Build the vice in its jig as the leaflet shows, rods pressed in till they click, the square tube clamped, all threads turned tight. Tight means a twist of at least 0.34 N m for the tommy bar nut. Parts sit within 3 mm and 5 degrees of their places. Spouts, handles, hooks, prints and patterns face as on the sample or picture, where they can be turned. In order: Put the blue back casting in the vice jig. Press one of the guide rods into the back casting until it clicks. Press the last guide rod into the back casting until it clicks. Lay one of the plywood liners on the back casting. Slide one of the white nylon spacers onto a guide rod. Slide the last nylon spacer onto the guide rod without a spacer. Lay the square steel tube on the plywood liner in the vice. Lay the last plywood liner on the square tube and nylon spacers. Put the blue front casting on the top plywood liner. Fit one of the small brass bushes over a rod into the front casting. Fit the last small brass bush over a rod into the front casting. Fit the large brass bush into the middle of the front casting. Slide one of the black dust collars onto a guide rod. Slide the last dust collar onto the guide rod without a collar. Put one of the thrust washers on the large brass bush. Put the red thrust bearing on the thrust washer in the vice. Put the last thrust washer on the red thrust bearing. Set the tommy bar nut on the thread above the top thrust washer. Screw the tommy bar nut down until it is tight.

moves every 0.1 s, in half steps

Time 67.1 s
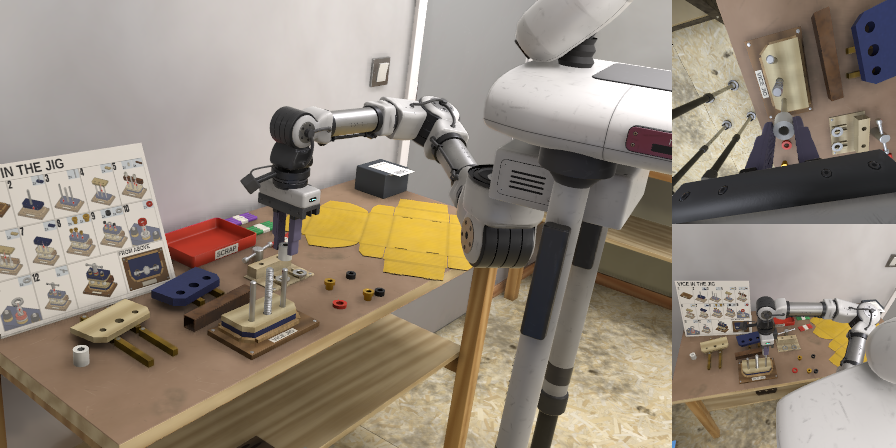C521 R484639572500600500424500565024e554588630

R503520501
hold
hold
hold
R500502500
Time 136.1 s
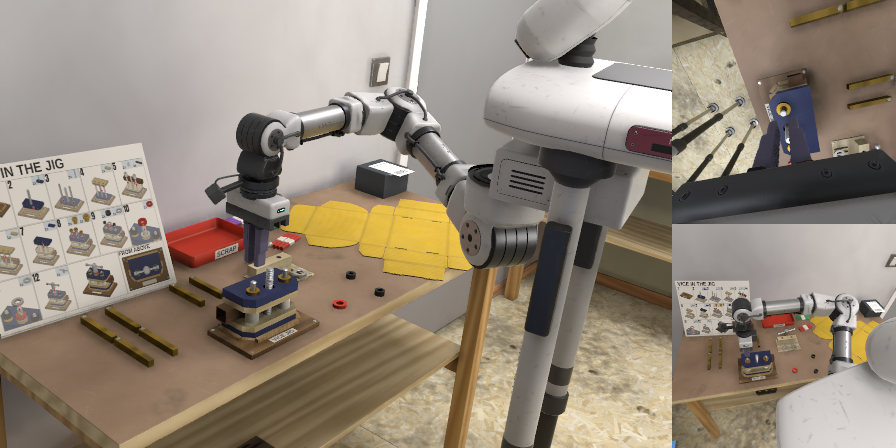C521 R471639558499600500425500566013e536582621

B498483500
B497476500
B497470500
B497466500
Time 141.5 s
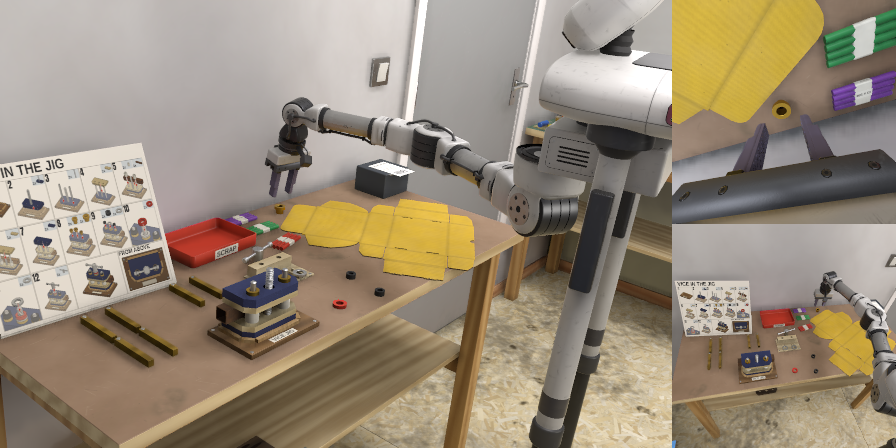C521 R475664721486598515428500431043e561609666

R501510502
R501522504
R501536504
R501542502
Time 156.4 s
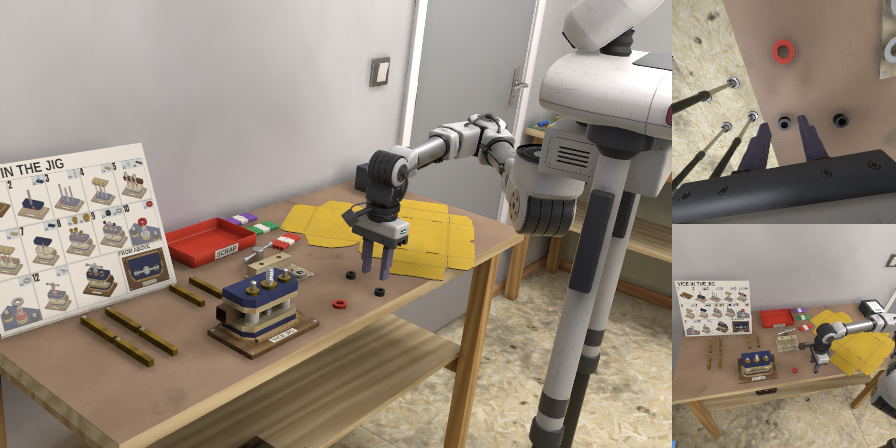C521 R532667611499600500424499566036e594604676

R519528517
R506518506
hold
hold
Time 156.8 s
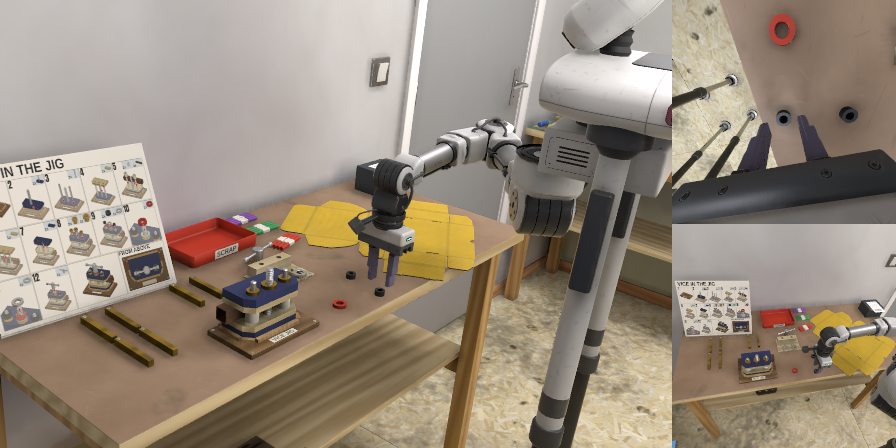C521 R534671613499600500424499566036e598606677

R500498500
hold
hold
R500516500
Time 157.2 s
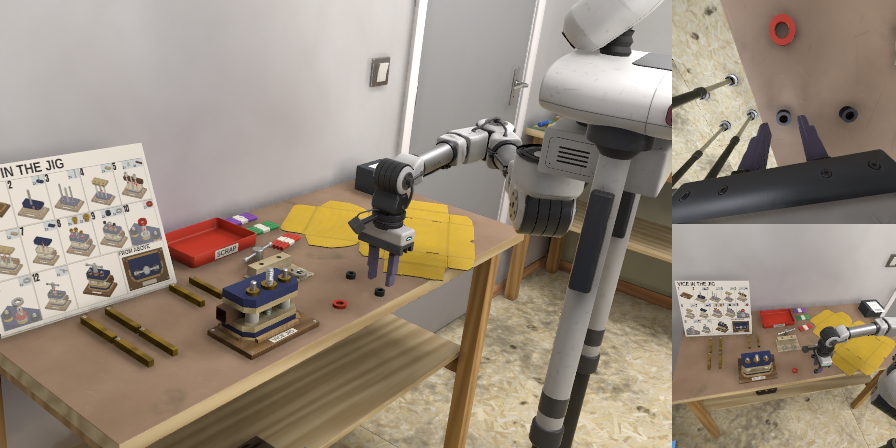C521 R534670613500600500424499566036e598606677

R500532500
R502538499
R500532500e498526501
R500518500e501516502
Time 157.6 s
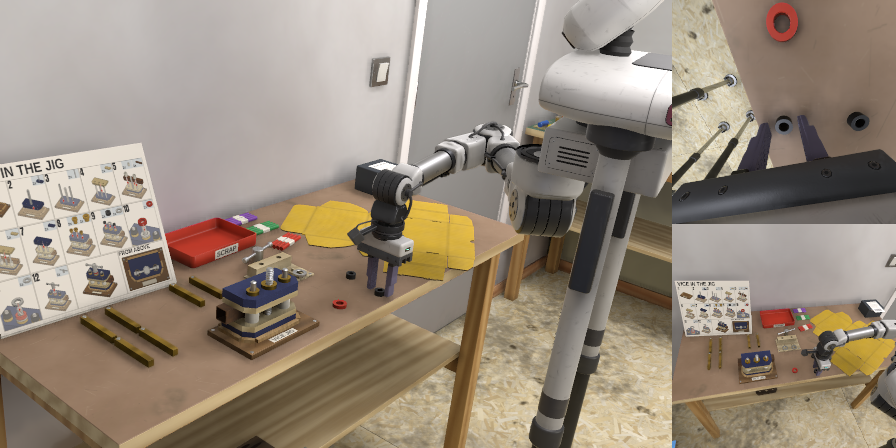C521 R534677613500600500424499566036e598609677

R500506500
hold
R502502499500500500464
hold
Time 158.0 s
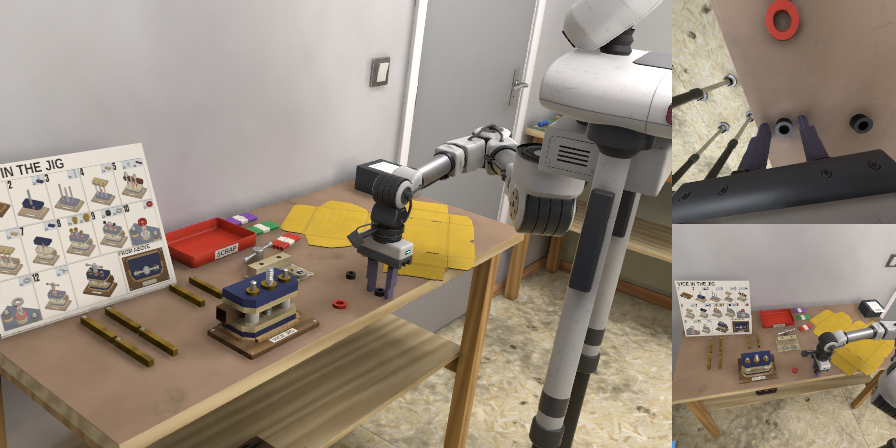C521 R535678613500600500424499565036e598610677

hold
hold
hold
hold
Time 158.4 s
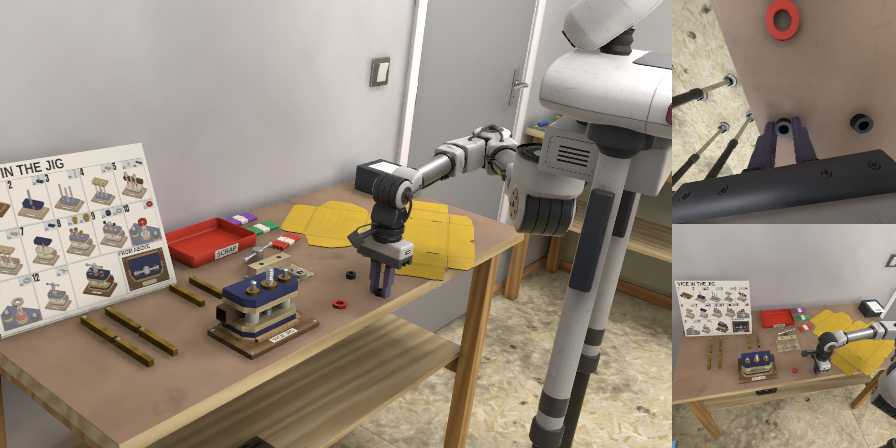C521 R535678613500600500424499566020e598610677

hold
hold
R498486501
R497468499
R488448491
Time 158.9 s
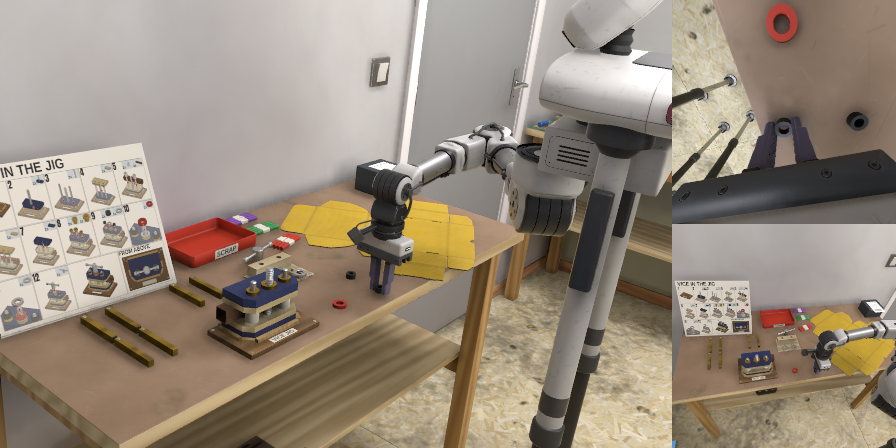C521 R534675613499600501424499566020e598608677

R477438483
R458438466
R440444452
R428452441
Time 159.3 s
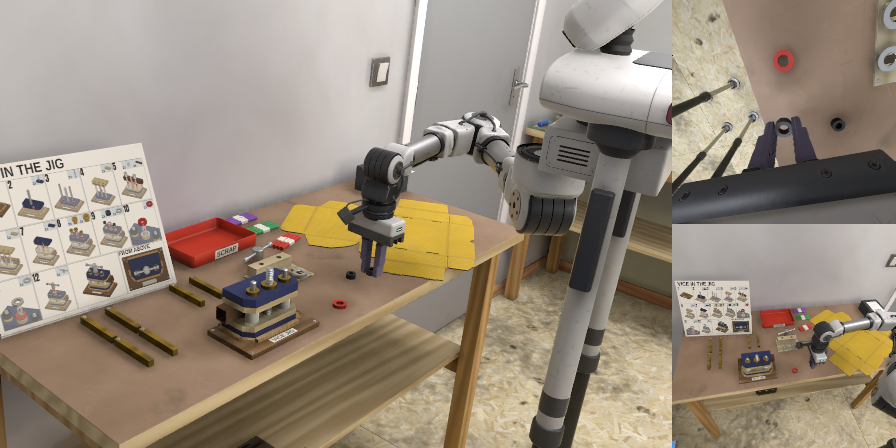C521 R526662606499600500425499566020e585602674

R422460439
R422464437
R422464437
R422464437
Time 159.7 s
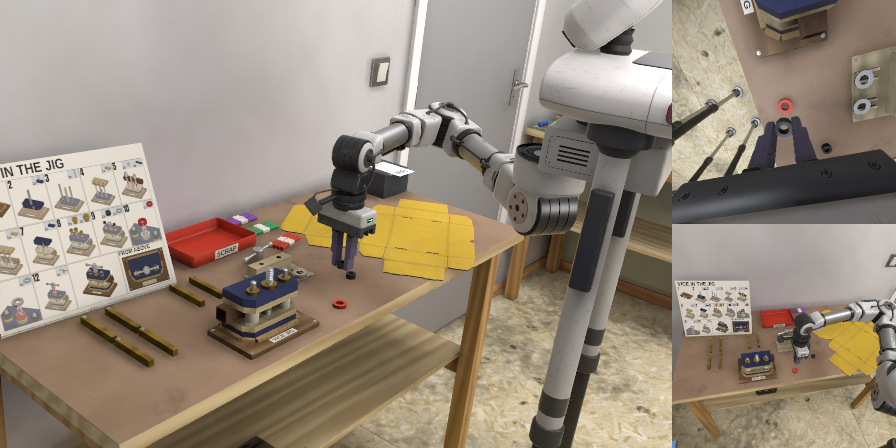C521 R510654593500600500424500566020e564596666

R422464437
R422464439e421488441
R425466440
R431474444
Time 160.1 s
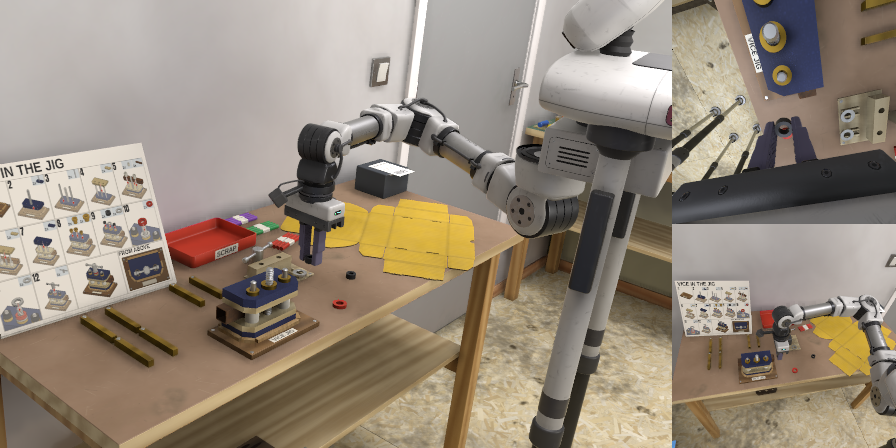C521 R494647580500600500424500566020e547593653

R440482452
R459498468
R476510481
hold
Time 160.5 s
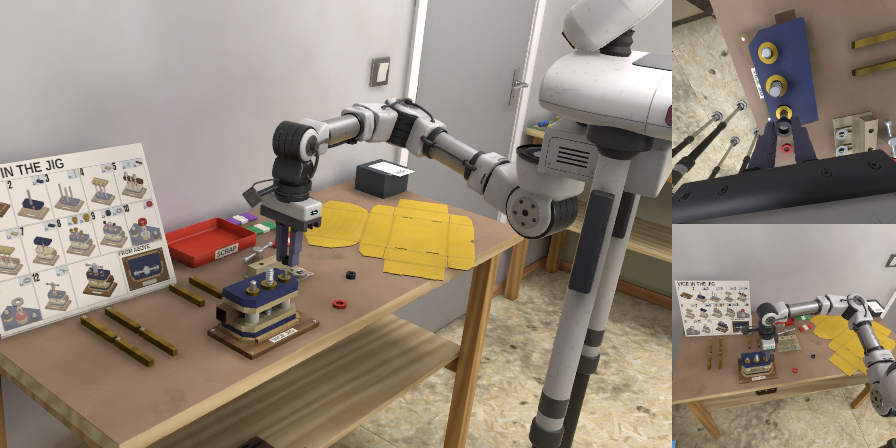C521 R485646573500600500424500566020e539592645

hold
R500500500
hold
R500502500
R500506500
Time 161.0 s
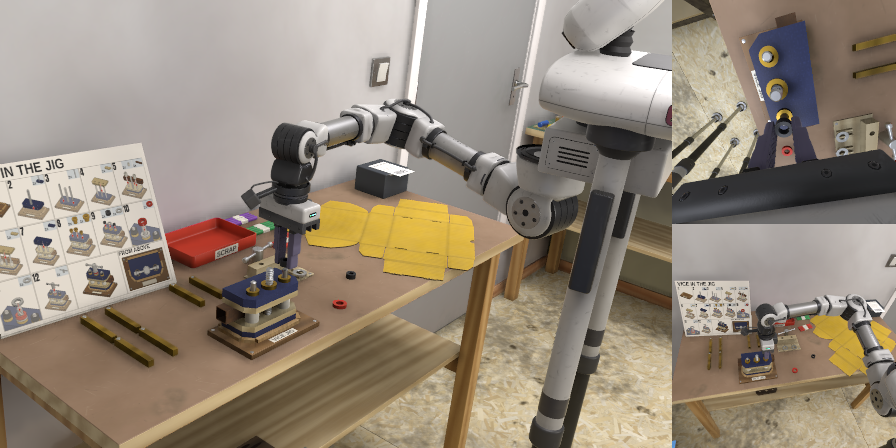C521 R484646573499600500424500566020e539593645

R500510500
R500512500
R500512500
R500512500
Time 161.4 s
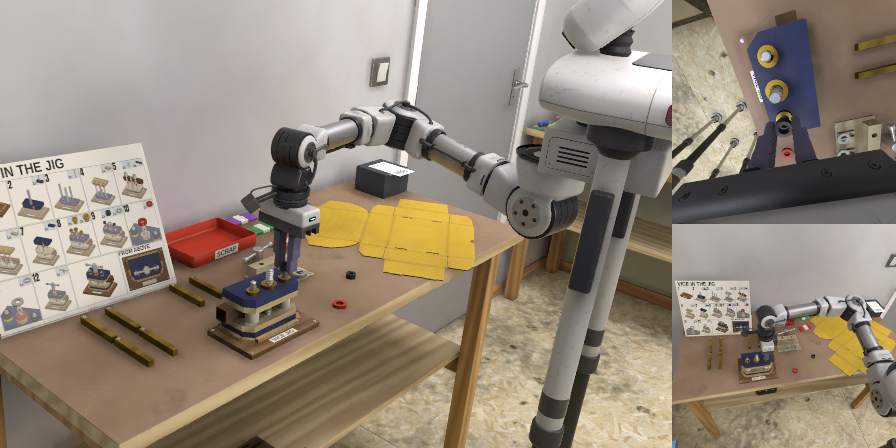C521 R484648573499600500424500566020e538594645

R500512500
R500514500
R500518500
R500522500
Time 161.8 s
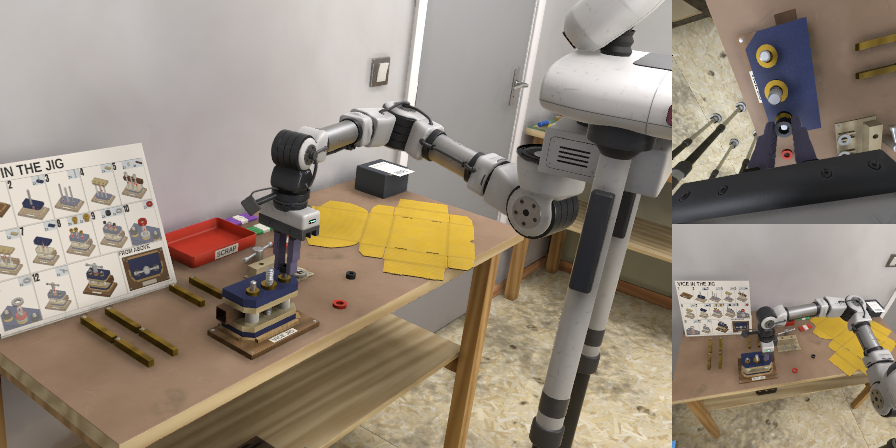C521 R484649573499600500425499566020e538594645

R500522500
R500522500
R500522500
R500522500
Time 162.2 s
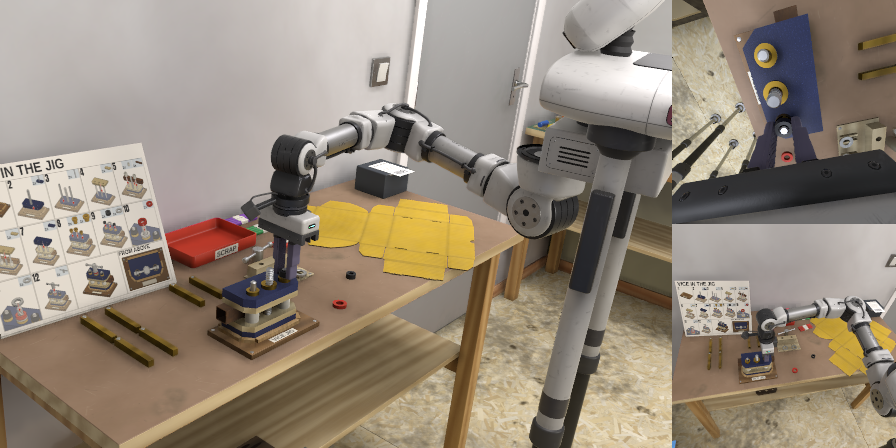C521 R484652573499600500424499566020e538595645

R500520500
R500514500
R500512500
R500508500
R500506500
hold
hold
R500500500
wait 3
R500500500500500500512
hold
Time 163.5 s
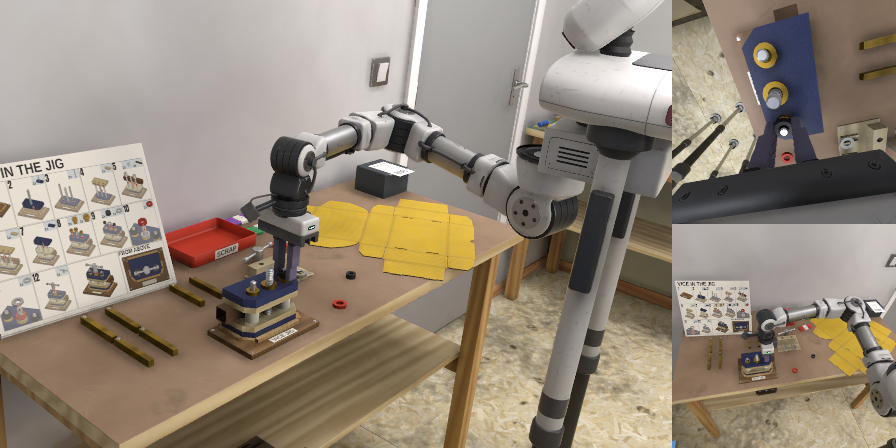C521 R484652573499600500424499566020e538595645

hold
hold
hold
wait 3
R500490500
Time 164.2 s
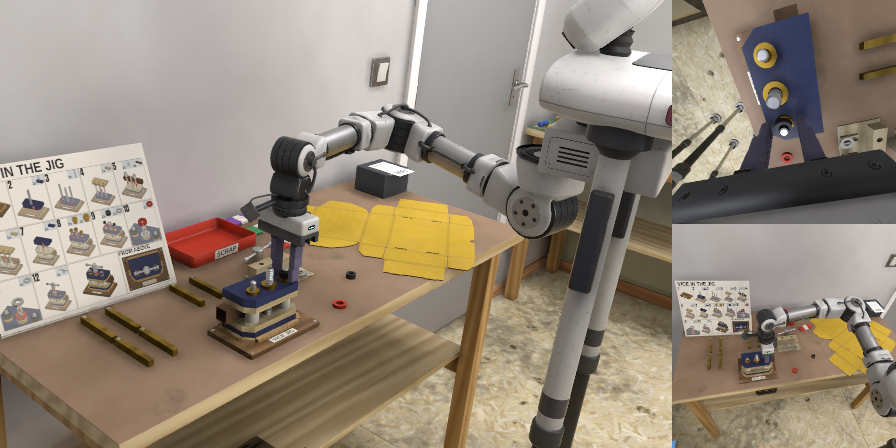C521 R484652573499600500424499566032e538595645

R501476504500500500504
R513468523
R527470544
R542492568
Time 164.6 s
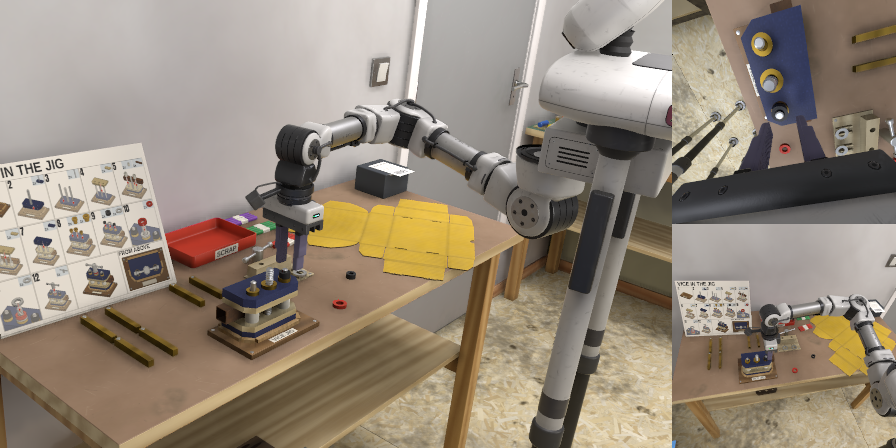C521 R487647577499600500425499566034e542593649

R549516582
R553532587
R553536587
R553536587
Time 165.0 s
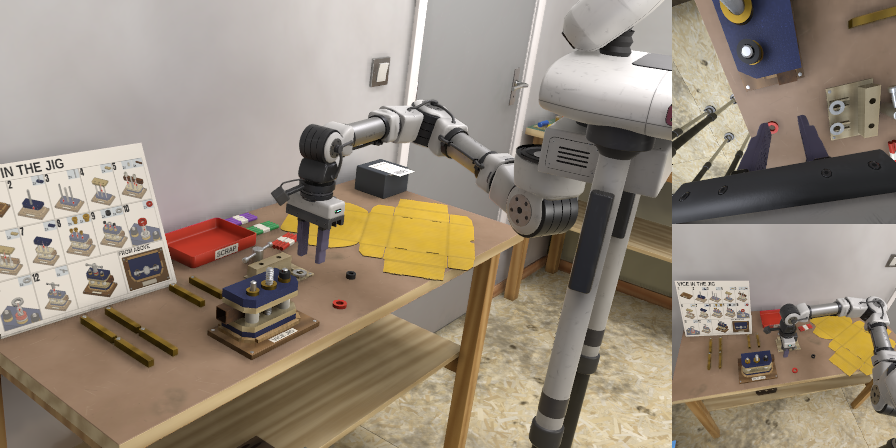C521 R497652595499600500424499566036e558596662

R553536587
R553536587
R553536587
R550536586e593530532
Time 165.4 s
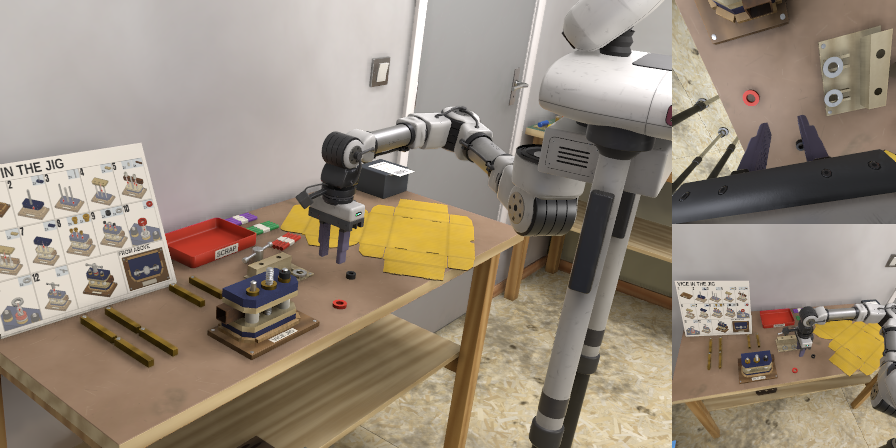C521 R507658611499600500424499565036e578600672

R550536584
R544536573
R536536559
R523532539
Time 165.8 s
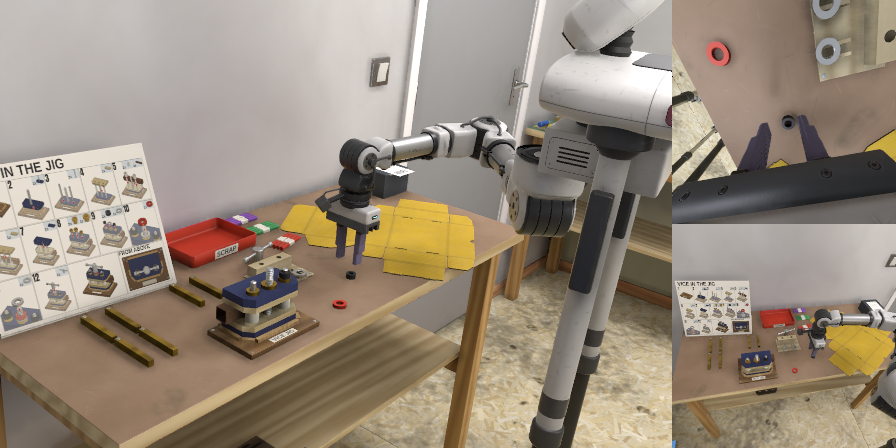C521 R518667628499600500424499566036e595606676

R512526521
R505514507
R503506501
hold
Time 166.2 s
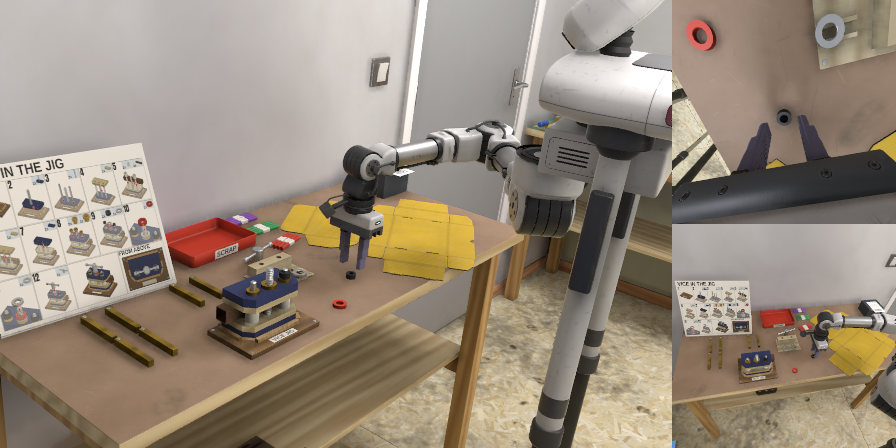C521 R520670631499600500424499566036e598607677

hold
R498516501
R498532501
R500538500
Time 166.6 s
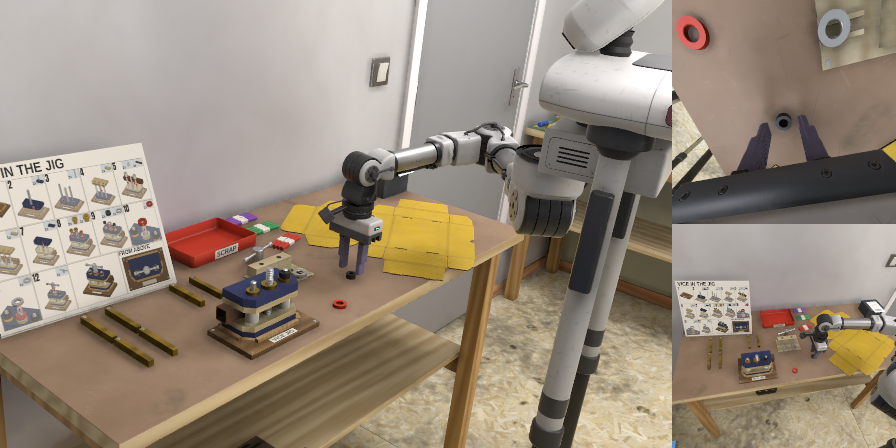C521 R519674631500600500424499566036e597609677

R500532500
R500518500
hold
hold
R500500500500498500464
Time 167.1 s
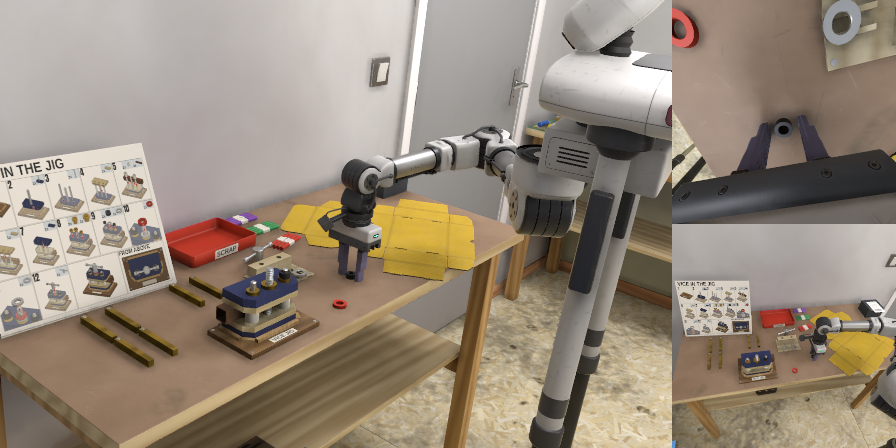C521 R520678631500600500424499566036e597611677

hold
R500500500500500500500
hold
hold
